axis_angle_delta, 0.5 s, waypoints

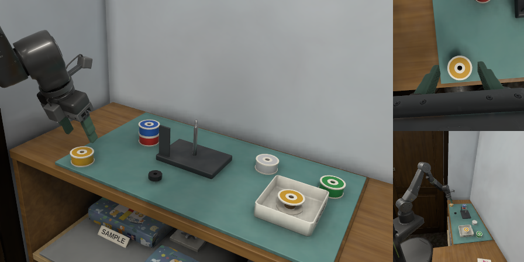R 573 -263 868, 22 -31 -92, -82 -57 0, 67. Base. Camera -321 -124 1311, 80 -40 -44, -42 -91 5

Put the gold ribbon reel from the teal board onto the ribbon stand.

position: 0.5 0.6 0.0; rotation: 0.50 -0.11 0.86 0.3
base: 0.0 0.0 0.0
